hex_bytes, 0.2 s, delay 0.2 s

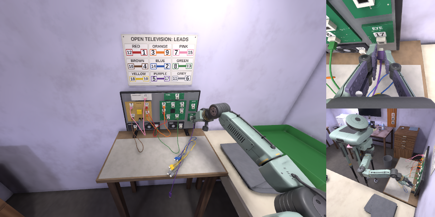R 211 409 622, -22 69 69, 97 21 9, 13. Base. Head -3 27. Camera 562, 0 45 89, 100 0 0

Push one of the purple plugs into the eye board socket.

82480182D800800800FFF800800800800800
